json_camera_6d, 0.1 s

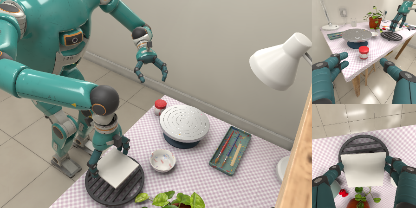R -137 167 766, -7 75 66, 60 -50 62, 95, tips 0 -56 146, 12 55 147, -12 56 147. L -11 -107 1070, 26 87 -43, -95 15 -28, 74, tips 0 46 145, 12 -45 147, -12 -45 146. Camera 717, 7 -75 -65
{"right": {"position": [-0.137, 0.167, 0.766], "rotation": [-0.797, -0.437, 0.417, 0.601, -0.498, 0.625], "gripper": 0.095, "thumb": [0.000, -0.056, 0.146], "index": [0.012, 0.055, 0.147], "middle": [-0.012, 0.056, 0.147]}, "left": {"position": [-0.011, -0.107, 1.070], "rotation": [0.175, -0.478, -0.861, -0.949, 0.151, -0.276], "gripper": 0.074, "thumb": [0.000, 0.046, 0.145], "index": [0.012, -0.045, 0.147], "middle": [-0.012, -0.045, 0.146]}}

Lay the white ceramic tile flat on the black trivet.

{"right": {"position": [-0.138, 0.175, 0.773], "rotation": [-0.797, -0.436, 0.419, 0.601, -0.497, 0.626], "gripper": 0.080, "thumb": [0.000, -0.037, 0.146], "index": [0.012, 0.041, 0.147], "middle": [-0.012, 0.041, 0.147]}, "left": {"position": [-0.011, -0.107, 1.071], "rotation": [0.174, -0.478, -0.861, -0.949, 0.151, -0.276], "gripper": 0.075, "thumb": [0.000, 0.047, 0.145], "index": [0.012, -0.045, 0.147], "middle": [-0.012, -0.045, 0.146]}}
